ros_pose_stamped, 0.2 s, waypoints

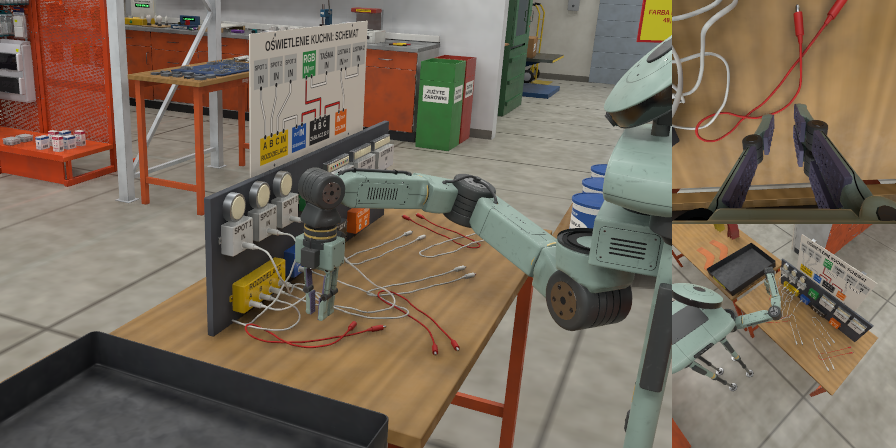R 720 81 91, 0 0 -100, -100 6 0, 22. Base. Camera 118 1287 729, 40 -86 -32, -90 -44 3
pose: {position: {x: 0.7198, y: 0.0805, z: 0.0913}, orientation: {x: 0.684, y: -0.729, z: 0.001, w: 0.001}}
gripper: {position: 0.0218}
base: {forward: 0.0000, left: 0.0000, turn_left: 0.000}

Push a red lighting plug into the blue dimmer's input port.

pose: {position: {x: 0.7142, y: 0.0624, z: 0.0920}, orientation: {x: 0.461, y: -0.887, z: 0.007, w: -0.005}}
base: {forward: 0.0003, left: -0.0006, turn_left: 0.000}
